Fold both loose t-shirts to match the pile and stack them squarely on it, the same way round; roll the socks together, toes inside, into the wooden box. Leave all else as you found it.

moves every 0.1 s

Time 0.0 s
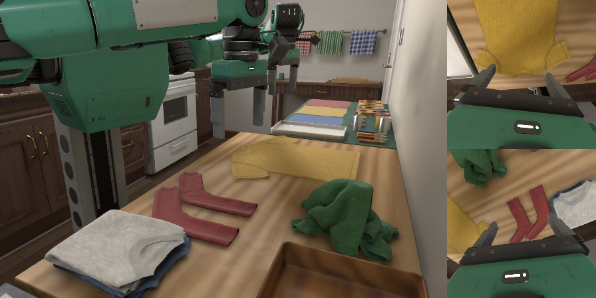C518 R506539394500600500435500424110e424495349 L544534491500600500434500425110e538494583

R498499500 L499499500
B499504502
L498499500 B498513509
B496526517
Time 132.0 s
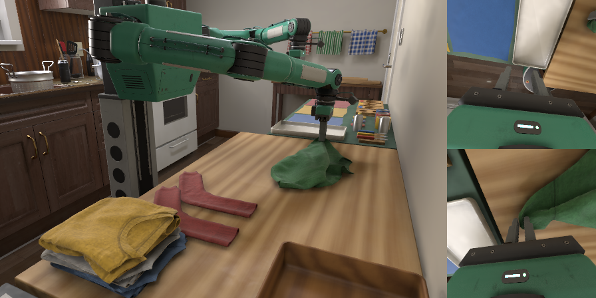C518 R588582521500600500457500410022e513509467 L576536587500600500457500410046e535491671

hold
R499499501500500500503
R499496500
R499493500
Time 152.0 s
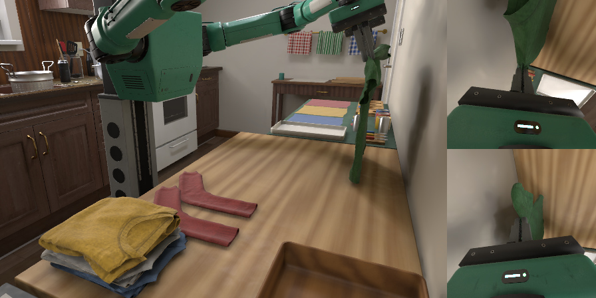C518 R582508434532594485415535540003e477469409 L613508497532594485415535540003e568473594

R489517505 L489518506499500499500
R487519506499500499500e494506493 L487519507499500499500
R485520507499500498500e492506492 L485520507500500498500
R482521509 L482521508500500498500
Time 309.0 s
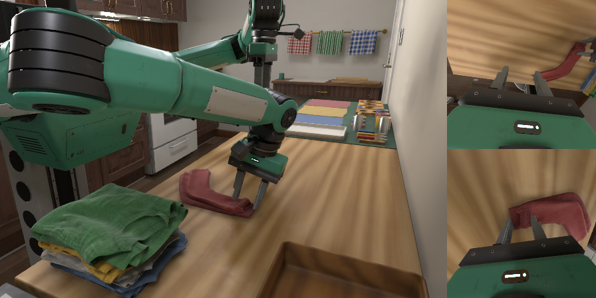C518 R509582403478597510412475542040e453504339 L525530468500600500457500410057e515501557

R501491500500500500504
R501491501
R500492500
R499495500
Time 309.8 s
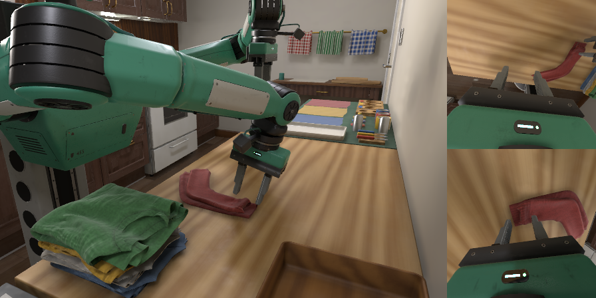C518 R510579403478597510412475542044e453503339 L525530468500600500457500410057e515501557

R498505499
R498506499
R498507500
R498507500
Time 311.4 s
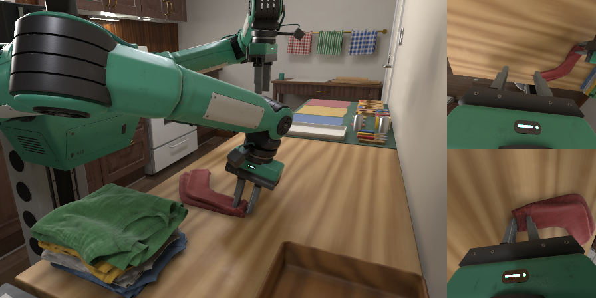C518 R508586404478597510412476542023e453505339 L525530468500600500457500410057e515501557

hold
R497500500500500500495
R496500501
R496500501501500500496
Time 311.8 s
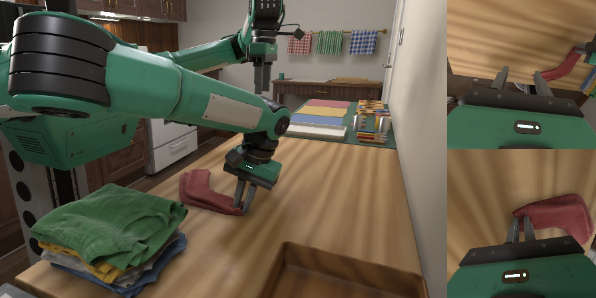C518 R507587404478597510412476542012e453505338 L525530468500600500457500410057e515501557

R496500501
R497500500500500500495
R497500501
R496501501
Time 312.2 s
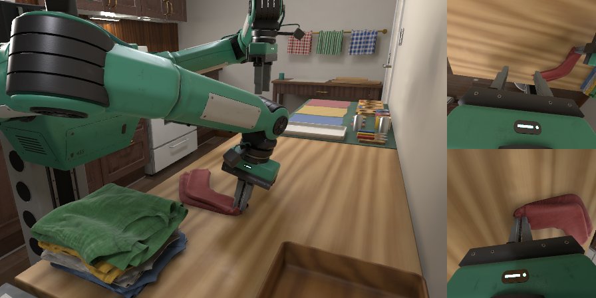C518 R506587405478597510412476542004e452505338 L525530468500600500457500410057e515501557

hold
hold
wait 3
R498497500500500499500
R498492500
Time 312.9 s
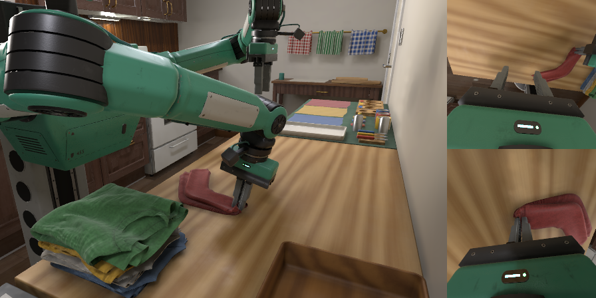C518 R505586405478597510412476542004e452504338 L525530468500600500457500410057e515501557

R498489500499500498500
R498487501499500497500
R498485501499500497500
R498484501499500498500
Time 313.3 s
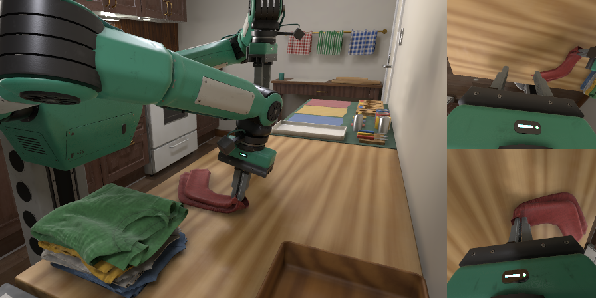C518 R505580405482598509412480542004e451501337 L525530468500600500457500410057e515501557

R498484501499500498500
R498485501499500498500
R498486501499500498500
R498486501499500497500
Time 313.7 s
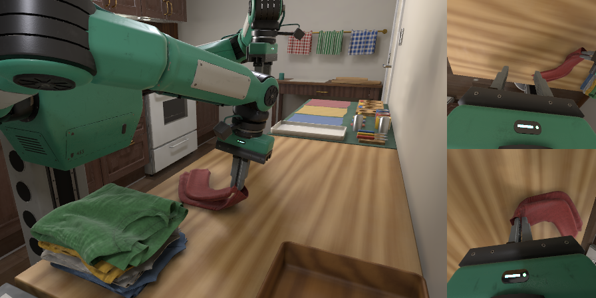C518 R504574406485599507411484543004e449496337 L525530468500600500457500410057e515501557

R498488500
R498491500499500499500
R499494500499500499500
hold
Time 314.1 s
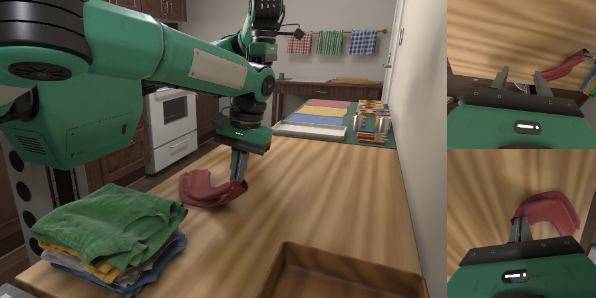C518 R504571406487599506411486543004e448494337 L525530468500600500457500410057e515501557

hold
hold
R499497499500499499500 L498499498499498499500
R499494499 L498499498498496499500
R498492500 L498499497498496499500
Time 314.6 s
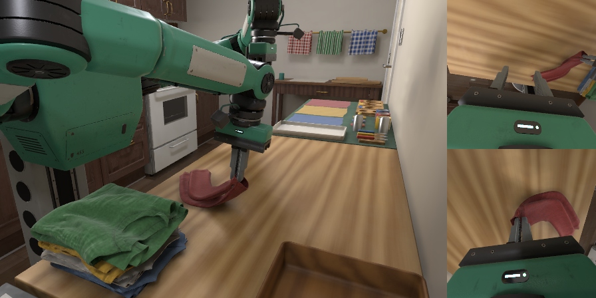C518 R504569406488599506410487542004e448493337 L525530467500600498459498409057e515501558

R498491500500499499500 L497499497498496499500
R499490499499499498500 L497499497497495499500
R500490499e498492502 L498499496496495499503
R499489499500499498500 L498499496497495499500
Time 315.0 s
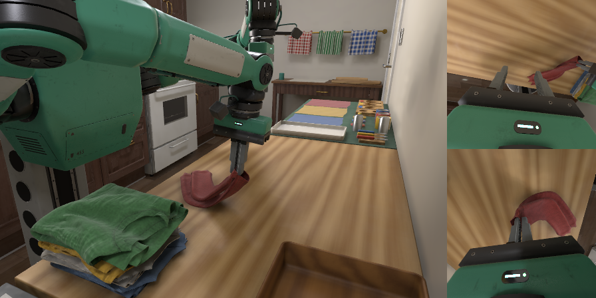C518 R504565406490599505410489541004e447490337 L524531466502600493467494406060e515501559

R499489499 L498499496497494499500
R500489499499499498500 L497499495496494499500
R500488499 L497499496496494499500
R499487499499498498500 L497499496496494499500
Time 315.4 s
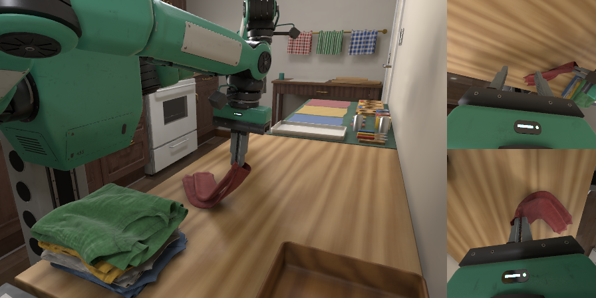C518 R505561406492600504409491540004e446487337 L524531464504599489475490404060e514502560

R499487498 L497500495496494500503
R500487498499499498500 L497500495495493500500
R501486499499499498500 L497499495495493499500
R500485499499499498500 L497499495495493499500
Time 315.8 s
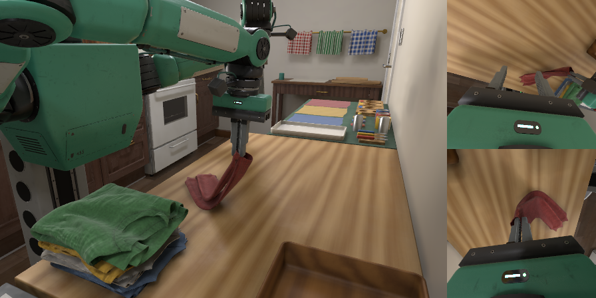C518 R505554405495600502408494538004e444485337 L523531462506598481486482403063e513503562

R500485499499499498500 L497499495495493500500
R501485498500498498500 L497500495495492500500
R501485498500498498500 L497500495495492500503
R501484499499499498500 L497499494495493500500
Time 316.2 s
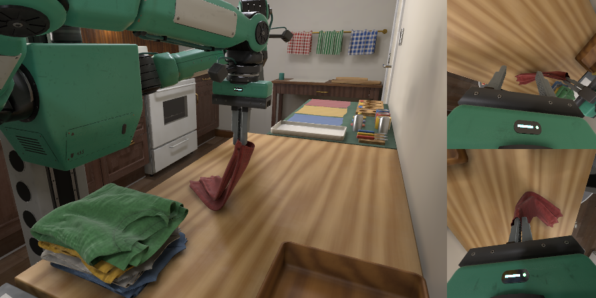C518 R506548405497600501407497536004e443482337 L522531460509596474497475403066e512504563

R501483499499499498500 L497499494494493500500
R501483499499498498500 L497500494494492500500
R501483498499497498500e497492502 L497500495494492501500
R502483498499495498500e498492503 L497499494494493501500
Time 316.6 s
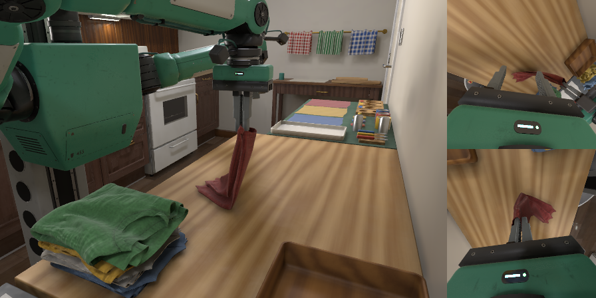C518 R507541404500600500406500533004e441478338 L521531457511594467509466406066e512505565

R503483498499494499500e499495503 L497499494494493501503
R504482497500494499500e500496503 L497499494494492501500
R504481496500494499500 L497499494494492501500
R504481496499494499500 L497499494494492501500
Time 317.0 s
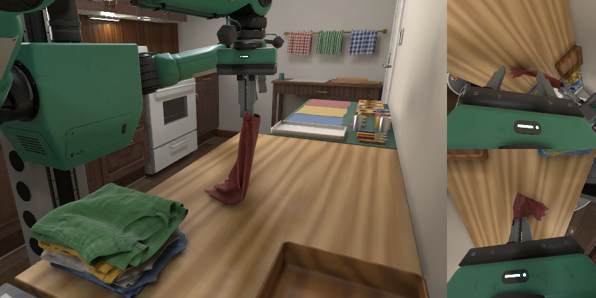C518 R510533403501600499403502524004e440475339 L521531455514591460521458412069e511506567

R505482497499495499500 L497500494494492501503
R506482497500495499500 L497500494493493502500
R506481496500494499500 L497500494493493502500
R506481496499494499500 L497500495493493502500
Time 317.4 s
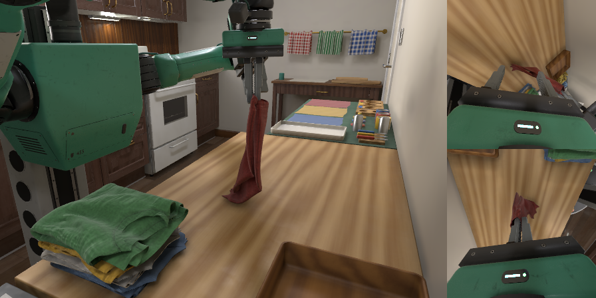C518 R513525402503600499401503516004e440474341 L520532452516586453532450420072e510507569

R506481495499494499500 L496499495494493502500e497500505
R506481496499494499500 L497499494494493502500
R505482496499494499500 L497499493493493502503
R506482496500494499500 L496500494493493503500
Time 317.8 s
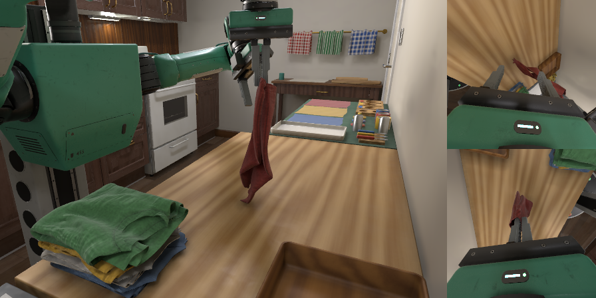C518 R516517400504600498400504507004e441472343 L519532450519582446542443429075e509508570

R506482496500494499500 L497499495493493503500
R505483497499494499500 L497499494494493502500
R504483497499494499500 L497499494494494502503
R504483497499494499500 L497500495493494503500
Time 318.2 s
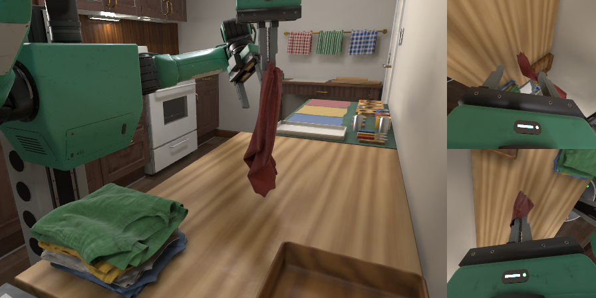C518 R519510399505600497400505498004e442470345 L518532448521577440551439440078e508509571

R504484497499494499500 L497500495493494503500
R504484498499494499500 L497499495494495503500
R504484497500495499500 L497499494494495503500
R504485497500495499500e502495508 L497500494494495503500
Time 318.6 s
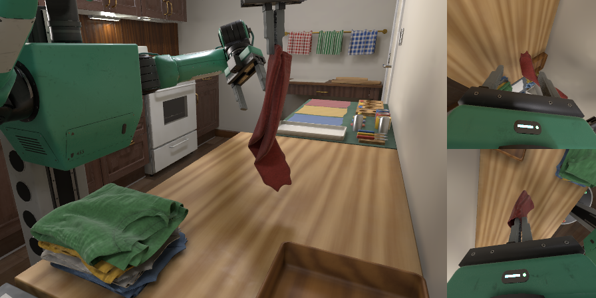C518 R522503398506600497401506489004e442469348 L518532445523572434559436451078e507511573

R504486498499494499500 L497500495494495503503
R504486499499494499500 L497499496494495503500
R504486499499495499500 L497499496494495502500
R503487498499495500500 L497500495495496503500
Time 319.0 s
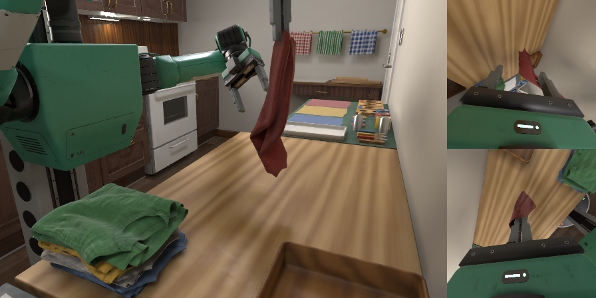C518 R524497397507600496402506481004e443467351 L517532444525567430566435461081e507513574

R503487498499495500500 L497499495495496503500
R503488498499495499500 L498499496495496502500
R503489499500495499500 L497499496495497503503
R502489499500496499500 L497499496495497503500
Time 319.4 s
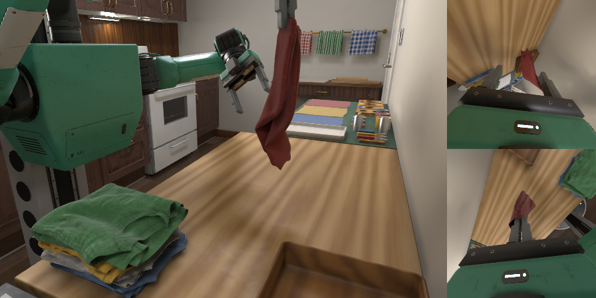C518 R526492397508600496404507474004e444466354 L516532442526563426571436470084e507514574

R502489499499496499500 L498500496496497502500
R502490499499496499500 L498500496496497502500
R502490499499496500500 L498499497496497502500
R502491499500497500500 L498499497496497502500
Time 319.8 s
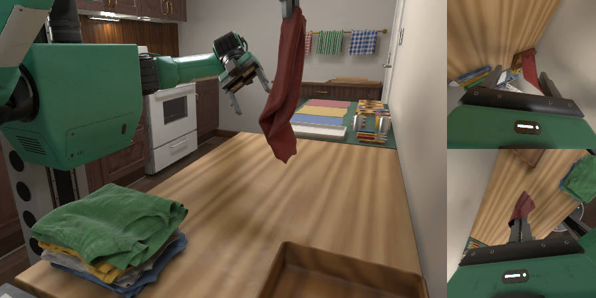C518 R528488397509600495405507468004e445464357 L516533441527559424574437478084e507515574

R501492499500497499500 L497499497497498502500
L498499498498499501500
L498499499
hold
